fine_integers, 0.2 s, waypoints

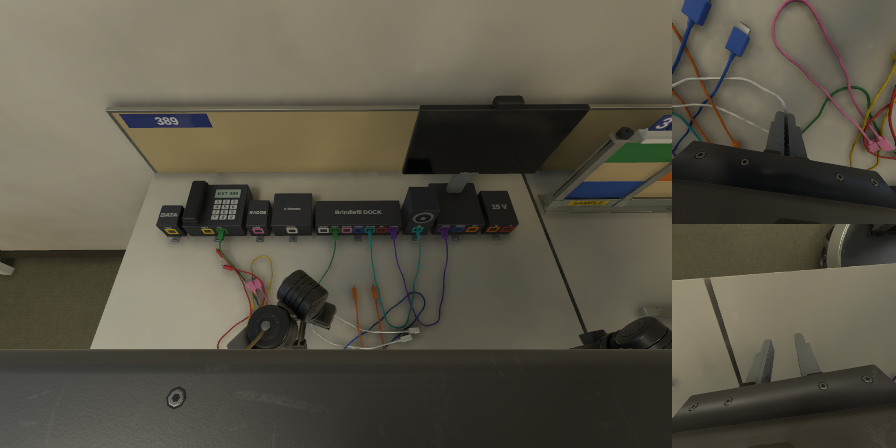R 198 -530 75, 0 0 -100, -17 99 0, 30. L 296 56 57, 3 -3 -100, 35 94 -2, 3. Base. Head 0 60. Camera 117 0 829, 50 0 -87, 0 -100 0
19762,-53016,7501,2662,-31293,-26,2977,29551,5566,5702,5551,30586,-370,273,0,0,0,6,10464

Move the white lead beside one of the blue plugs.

19735,-53001,7523,2662,-31296,-21,2977,31064,4853,10390,5359,29522,-1323,47,-11,0,0,5,10441
